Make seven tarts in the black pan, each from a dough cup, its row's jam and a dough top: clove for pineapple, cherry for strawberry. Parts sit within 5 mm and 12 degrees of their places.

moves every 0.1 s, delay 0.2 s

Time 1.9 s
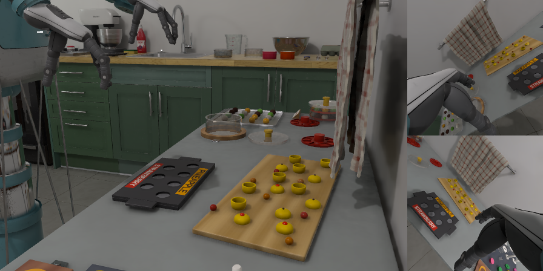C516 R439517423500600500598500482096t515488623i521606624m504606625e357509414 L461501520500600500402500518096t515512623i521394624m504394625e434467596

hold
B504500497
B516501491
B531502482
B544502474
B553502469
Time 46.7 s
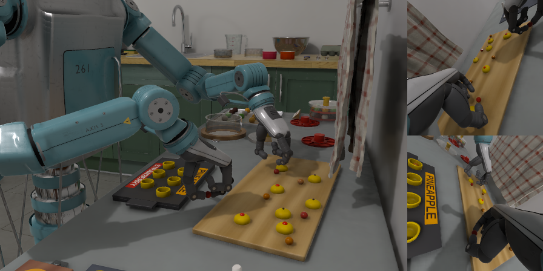C516 R499573416500600500592500540003t517532606i519557608m506544572e411537379 L539572460500600500443500582020t517478606i517429608m506457574e491536542

R460500534500488501500 L500500500
R461501533500488501500
R464501530501488500500t501501500
R468502527501488500500
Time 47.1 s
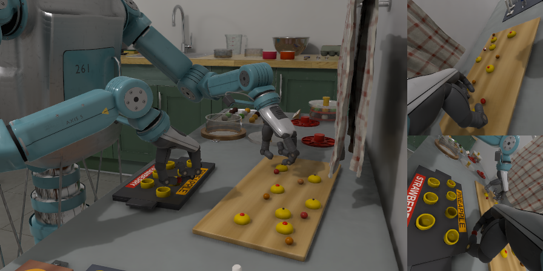C516 R483571428500600500583500555003t517532606i519556608m506544571e404537377 L541572460500600500443500582020t517478606i517429608m506457574e492535541

R475505521500490501500
R482507516500493501500
R489509510
R495509504
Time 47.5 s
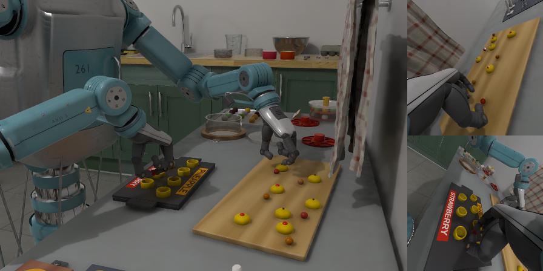C516 R470572440501600500573500568002t518533607i519556608m506544571e399538378 L541572460500600500443500582020t517478606i517429608m506457574e492535541

R499507501
R500505500
hold
hold
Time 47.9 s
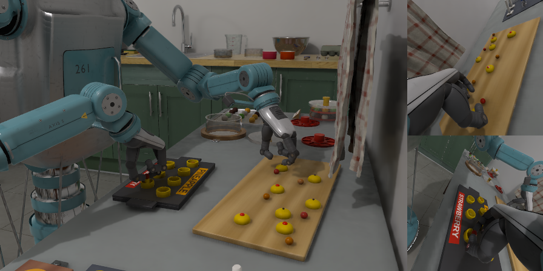C516 R467575442500600500571500570002t518533607i519556608m506544571e397539378 L541572460500600500443500582020t517478606i517429608m506457574e492535541

hold
Ri500499500 L500508500t501495501i501505500
Ri500499500 L500516500
Rt500499500i500501500 L500518500i501505500
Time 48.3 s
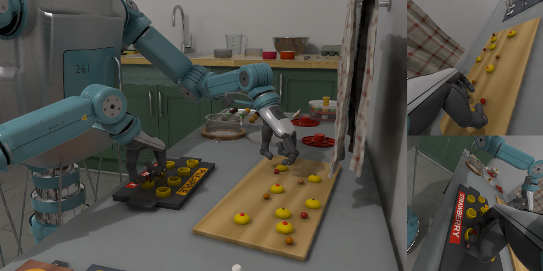C516 R467576442500600500571500570002t518533607i519556608m506544571e397539379 L541572460500600500443500582020t517478606i517429608m506457574e492535541

Rt500498500i500502499 L500514500t500498500i501505500
Rt500497500i500503499 L500510499i501505500
Rt500496500i500503500 L500507500t500498500i500505500
R501497500t499492500i498510500m500500501 L500503500t500497500i500505500
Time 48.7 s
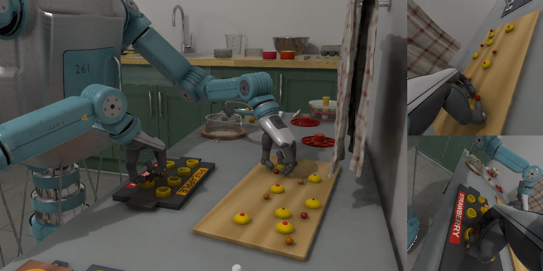C516 R467576442500600500571500570003t518532607i519557608m506544571e397539379 L541577460500600500443500582013t518473607i518434608m506457574e490537541

R503494499t499491501i498512500m500500502 Lt500496500i500505500
R511492495500501500500t499495500 Lt500496499i500505500
R520492490500502500500m500500502 Lt500496499i500505500
R529494485500504500500 Li500503500
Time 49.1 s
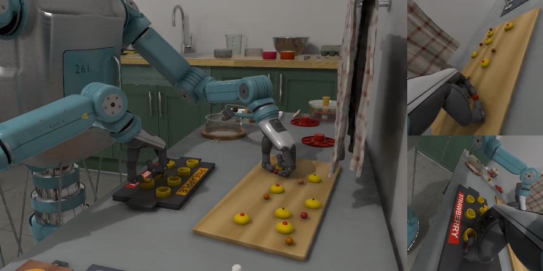C516 R467575442500600500571500570016t518524607i517566607m506544572e397539378 L541579460500600500443500582006t517470607i518441608m506457574e490537541

R535496483500505500500 Lt500501499i500501499m500500499
R537498482500506500500
R537500481500506500500 Lm500500498
R537500481500506500500 L500497500t500499500i500501500
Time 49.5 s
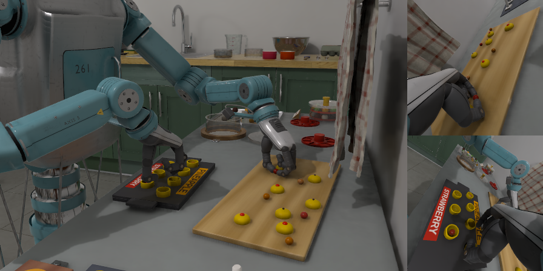C516 R478572437500600500575500567020t517522607i517571607m506543574e404538378 L541579460500600500443500582003t517468606i518443608m506457574e490537541

R537500482500506499500 L499492500
R537500482500506499500 L496485500500501500500m500500499e505495505
R537500482499506499500 L491481502500502500500
R537499482499506500500 L479482504500503500500
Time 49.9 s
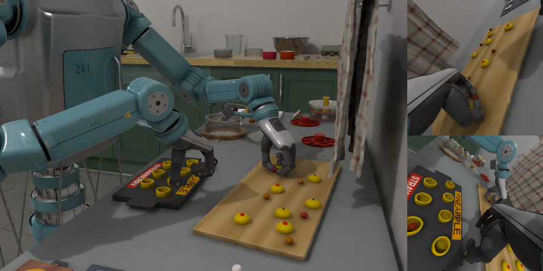C516 R494572429500600501580500560020t517522607i517571607m506543574e414538380 L541578460500600500443500582003t517468606i519444608m506457572e490537541

R536499482500506500500 L467487505500505501500
R536500481500507499500 L457493507500505501500
R537500481500507499500 L452497508500505500500
R537500482499506499500 L450499509500505500500
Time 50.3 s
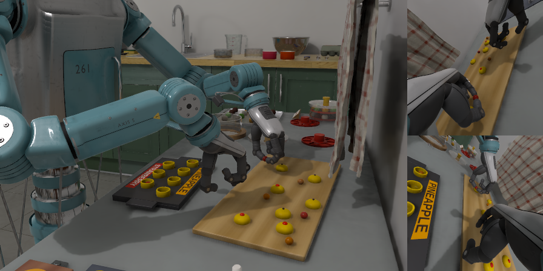C516 R510572421499600500585500553020t517522607i517571607m506543574e424535383 L533571461500600500447500585003t517468606i519444608m506457571e490537546

R537499482499506499500 L450500509500506501500
R537500482500506500500 L450501508500506501500
R536500482500506500500 L451501508501505501500
R533500483499506499500 L450500508501505500500
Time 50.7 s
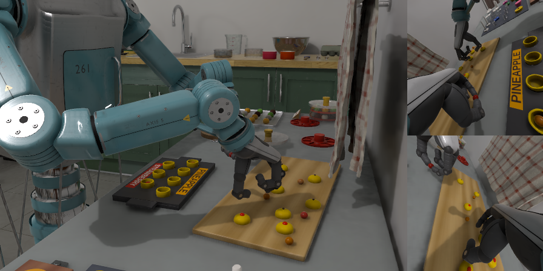C516 R523572415500600500589500546020t517522607i517571607m506543574e435532388 L515570464501600500452500588003t517468606i519444608m506457571e483542554

R530500485499506499500 L451500509500505500500t501500500
R523500488500505499500 L455501508500505501500
R516500492500504500500 L461502507500505501500
R508500495 L468505505500504500500
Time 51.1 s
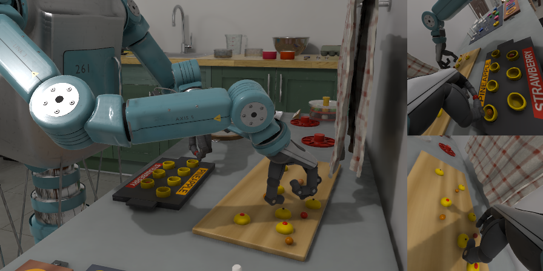C516 R538572407500600500592500538020t517522607i517571607m506543574e447525394 L494571468501600500459500591003t517468606i519444608m506457571e476546559

L476507504500503500500
L486509502
L494509501501501501500
L498508500
